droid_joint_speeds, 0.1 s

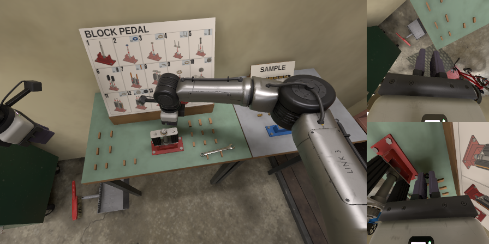R joints 86 16 -99 86 87 -80 -6, 541 -12 73, 0 0 -100, 97 -23 0, 9. L joints 109 69 -105 115 96 -79 5, 470 345 203, 13 -11 -98, -65 -76 0, 15. Torso joints 273. Base. Head -8 60. Camera 226 -10 605, 49 -7 -87, -14 -99 0

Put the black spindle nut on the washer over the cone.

[0.39, 0.03, 0.00, 0.21, 0.34, -0.12, -1.55, 0.92, 0.14, -0.01, 0.08, -0.02, 0.14, -0.17, -0.01, 0.84, -0.086, 0.000, 0.000, 0.00, 0.00, 0.00]
